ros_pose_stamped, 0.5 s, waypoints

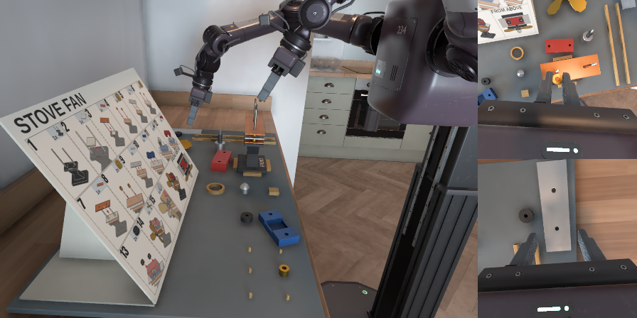R 670 -267 62, 28 0 -96, 2 -100 1, 63. L 442 37 225, 44 -12 -89, -26 -96 0, 14. Base. Camera 499 789 381, 0 -91 -40, -100 -2 5
right_pose: {position: {x: 0.6701, y: -0.2665, z: 0.0622}, orientation: {x: 0.990, y: 0.008, z: 0.140, w: 0.003}}
right_gripper: {position: 0.0633}
left_pose: {position: {x: 0.4419, y: 0.0372, z: 0.2246}, orientation: {x: 0.964, y: -0.129, z: 0.232, w: 0.031}}
left_gripper: {position: 0.0140}
base: {forward: 0.0000, left: 0.0000, turn_left: 0.000}

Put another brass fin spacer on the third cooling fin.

right_pose: {position: {x: 0.6709, y: -0.2673, z: 0.0611}, orientation: {x: 0.990, y: 0.015, z: 0.139, w: 0.001}}
left_pose: {position: {x: 0.4540, y: 0.0333, z: 0.2166}, orientation: {x: 0.964, y: -0.123, z: 0.233, w: 0.030}}
left_gripper: {position: 0.0005}
base: {forward: -0.0006, left: -0.0003, turn_left: 0.000}
